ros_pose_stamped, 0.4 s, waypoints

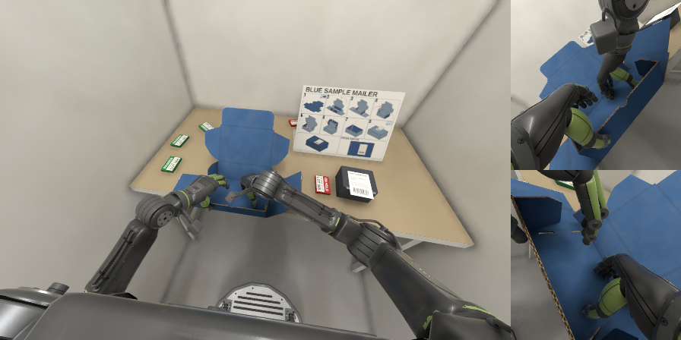R 456 78 16, 1 1 -100, 86 51 1, 72, tips 13 3 124, 21 87 125, 4 92 125, -13 90 122, -28 92 108. L 405 175 73, 33 -19 -92, -82 42 -38, 72, tips 15 -2 124, 21 -89 125, 4 -89 125, -12 -90 122, -28 -91 108. Base. Head 7 49. Camera 95 10 584, 66 8 -75, 12 -99 0
right_pose: {position: {x: 0.4563, y: 0.0778, z: 0.0164}, orientation: {x: 0.495, y: 0.869, z: 0.005, w: 0.001}}
right_gripper: {position: 0.0716}
right_thumb: {thumb_x: 0.0135, thumb_y: 0.0028, thumb_z: 0.1236}
right_index: {index_x: 0.0205, index_y: 0.0868, index_z: 0.1251}
right_middle: {middle_x: 0.0036, middle_y: 0.0919, middle_z: 0.1246}
right_ring: {ring_x: -0.0128, ring_y: 0.0897, ring_z: 0.1218}
right_little: {little_x: -0.0276, little_y: 0.0917, little_z: 0.1083}
left_pose: {position: {x: 0.4055, y: 0.1751, z: 0.0730}, orientation: {x: -0.510, y: 0.837, z: -0.171, w: 0.096}}
left_gripper: {position: 0.0724}
left_thumb: {thumb_x: 0.0154, thumb_y: -0.0021, thumb_z: 0.1240}
left_index: {index_x: 0.0209, index_y: -0.0895, index_z: 0.1253}
left_middle: {middle_x: 0.0041, middle_y: -0.0895, middle_z: 0.1254}
left_ring: {ring_x: -0.0125, ring_y: -0.0899, ring_z: 0.1216}
left_little: {little_x: -0.0281, little_y: -0.0914, little_z: 0.1085}
base: {forward: 0.0000, left: 0.0000, turn_left: 0.000}
head: {pan: 0.117, tilt: 0.850}

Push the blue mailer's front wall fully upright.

right_pose: {position: {x: 0.4531, y: 0.0744, z: 0.0004}, orientation: {x: 0.495, y: 0.869, z: -0.005, w: -0.003}}
right_gripper: {position: 0.0685}
right_thumb: {thumb_x: 0.0145, thumb_y: 0.0056, thumb_z: 0.1241}
right_index: {index_x: 0.0207, index_y: 0.0882, index_z: 0.1253}
right_middle: {middle_x: 0.0036, middle_y: 0.0900, middle_z: 0.1247}
right_ring: {ring_x: -0.0128, ring_y: 0.0896, ring_z: 0.1218}
right_little: {little_x: -0.0277, little_y: 0.0920, little_z: 0.1080}
left_pose: {position: {x: 0.4169, y: 0.1768, z: 0.0360}, orientation: {x: -0.575, y: 0.813, z: -0.091, w: 0.014}}
left_gripper: {position: 0.0689}
left_thumb: {thumb_x: 0.0142, thumb_y: -0.0061, thumb_z: 0.1246}
left_index: {index_x: 0.0210, index_y: -0.0897, index_z: 0.1254}
left_middle: {middle_x: 0.0034, middle_y: -0.0889, middle_z: 0.1251}
left_ring: {ring_x: -0.0125, ring_y: -0.0898, ring_z: 0.1216}
left_little: {little_x: -0.0281, little_y: -0.0914, little_z: 0.1089}
base: {forward: -0.0001, left: 0.0000, turn_left: 0.000}
